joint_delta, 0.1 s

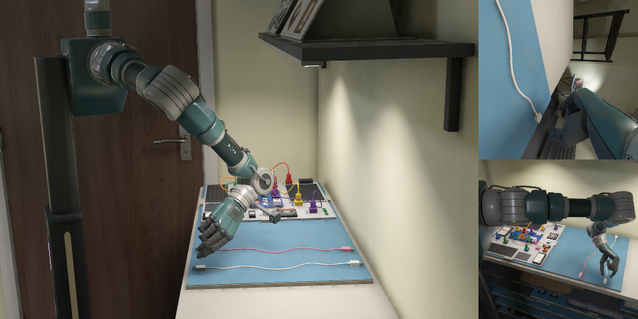R joints 58 80 -106 89 74 -99 109, 174 -520 64, -70 28 -66, -35 -94 -3, 13, tips 15 27 124, 15 67 125, 6 43 74, -10 40 66, -21 39 60. Torso joints 853. Camera -222 -1780 593, 36 91 -23, 93 -37 -3

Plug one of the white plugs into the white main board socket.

R485472498469505517511499t499500500i499500500m500500500r500500499l500500500
